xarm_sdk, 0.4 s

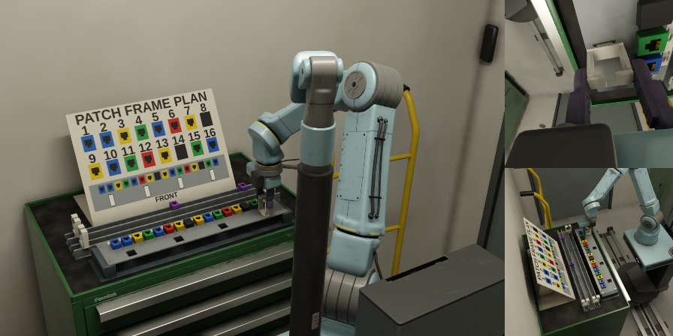R 450 -57 83, -1 -2 -100, 100 0 -1, 38. Base. Camera -706 669 886, 77 -45 -46, -50 -87 1
arm.set_servo_cartesian([450.5, -57.3, 83.2, -179.7, 1.2, 89.9])
arm.set_gripper_position(446)
base.move(0.0, 0.0, 0.0)

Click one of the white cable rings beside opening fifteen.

arm.set_servo_cartesian([451.0, -57.0, 86.7, -179.2, 1.3, 89.9])
arm.set_gripper_position(612)
base.move(0.0, -0.1, 0.0)
